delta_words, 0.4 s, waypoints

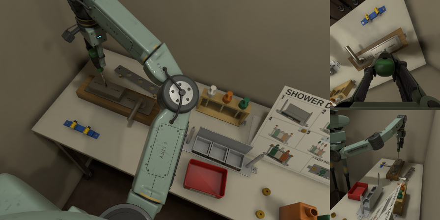R -189 552 535, 0 100 0, -62 0 78, 30. Base. Camera 797, 6 85 52, 100 -7 0

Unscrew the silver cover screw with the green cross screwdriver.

R down 2 ccw 51 close 9 B500500500
